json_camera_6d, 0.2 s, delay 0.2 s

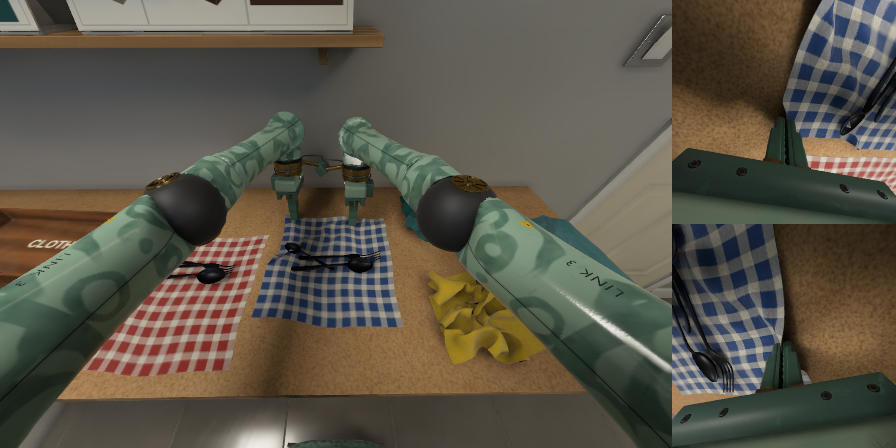R 45 -11 604, -2 83 56, 5 -55 83, 2. L -113 -26 614, 0 83 56, -4 56 -83, 2. Base. Head 0 46. Camera 1264, 0 -70 -72
{"right": {"position": [0.045, -0.011, 0.604], "rotation": [-0.999, -0.039, 0.029, 0.046, -0.554, 0.831], "gripper": 0.002}, "left": {"position": [-0.113, -0.026, 0.614], "rotation": [0.999, 0.023, -0.034, -0.041, 0.555, -0.831], "gripper": 0.002}, "base": [0.000, 0.000, 0.000], "head": [0.001, 0.799]}

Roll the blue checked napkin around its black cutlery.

{"right": {"position": [0.045, -0.010, 0.605], "rotation": [-0.999, -0.039, 0.030, 0.047, -0.554, 0.831], "gripper": 0.014}, "left": {"position": [-0.114, -0.027, 0.615], "rotation": [0.999, 0.023, -0.033, -0.040, 0.555, -0.831], "gripper": 0.014}, "base": [0.000, 0.000, 0.000], "head": [0.001, 0.798]}
